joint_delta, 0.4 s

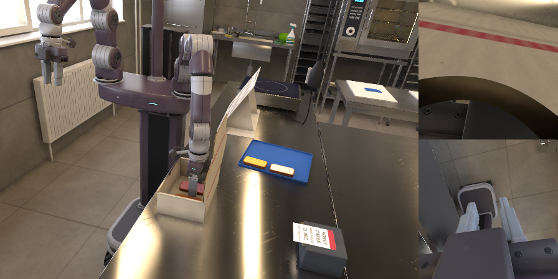R joints 3 0 9 112 0 51 -2, 399 -204 317, 13 -1 -99, -1 -100 0, 34. L joints 25 43 24 93 0 19 67, 412 353 17, -1 0 -100, 100 2 -1, 68. Torso joints 778. Base. Camera 1320 575 691, -87 -18 -46, -25 96 9

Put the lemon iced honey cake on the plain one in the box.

R500499500501500500500500 L500437487536500541499508 B500500500
